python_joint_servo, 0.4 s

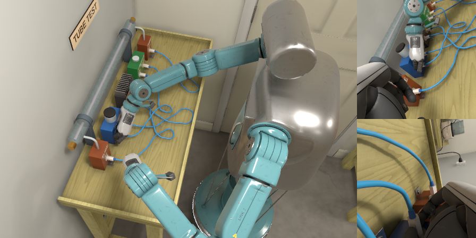R joints 69 -8 -69 43 77 -42 -78, 589 145 32, 52 13 -84, -24 97 0, 2, tips 23 35 105, 18 58 108, 7 45 63. L joints 19 67 4 118 88 -80 -18, 413 342 177, 0 0 -100, -69 72 -1, 15, tips 17 -26 107, 17 -69 107, 6 -43 74. Torso joints 329. Base. Camera 195 726 1108, 14 -56 -81, -95 -31 5
right.servo_j([1.200, -0.148, -1.207, 0.758, 1.335, -0.737, -1.360])
right.gripper.move(0.002)
right.move_thumb(0.023, 0.035, 0.105)
right.move_index(0.018, 0.058, 0.108)
right.move_middle(0.007, 0.045, 0.063)
left.servo_j([0.324, 1.163, 0.072, 2.059, 1.543, -1.394, -0.314])
left.gripper.move(0.015)
left.move_thumb(0.017, -0.026, 0.107)
left.move_index(0.017, -0.069, 0.107)
left.move_middle(0.006, -0.043, 0.074)
torso.move(0.329)
base.move(0.000, 0.000, 0.000)

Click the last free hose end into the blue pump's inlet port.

right.servo_j([1.225, -0.120, -1.299, 0.802, 1.379, -0.694, -1.300])
right.gripper.move(0.000)
right.move_thumb(0.021, 0.046, 0.100)
right.move_index(0.021, 0.045, 0.100)
left.servo_j([0.326, 1.163, 0.070, 2.058, 1.543, -1.395, -0.314])
left.move_thumb(0.017, -0.025, 0.107)
left.move_index(0.017, -0.068, 0.107)
left.move_middle(0.006, -0.044, 0.074)
